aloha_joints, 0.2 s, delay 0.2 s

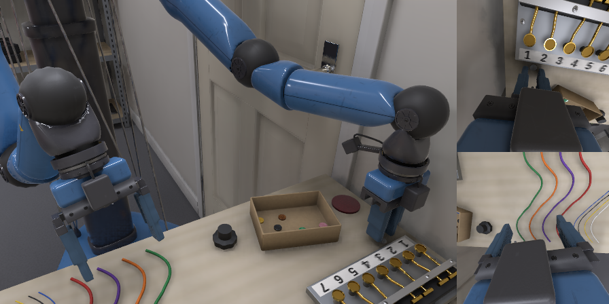R joints -12 19 118 0 -112 12, 559 -114 83, 41 9 -91, 2 -100 -9, 94. L joints 6 57 39 0 -96 -14, 722 285 24, 0 0 -100, -13 -99 0, 21. Torso joints 549. Camera 916 -186 443, -70 50 -52, 58 81 0
[0.108, 0.998, 0.688, 0.002, -1.682, -0.238, 0.22, -0.209, 0.327, 2.056, 0.001, -1.952, 0.209, 1.00, 0.549]

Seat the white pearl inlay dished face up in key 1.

[0.107, 0.998, 0.652, 0.000, -1.646, -0.238, 0.22, -0.209, 0.327, 2.056, 0.001, -1.952, 0.209, 1.00, 0.549]
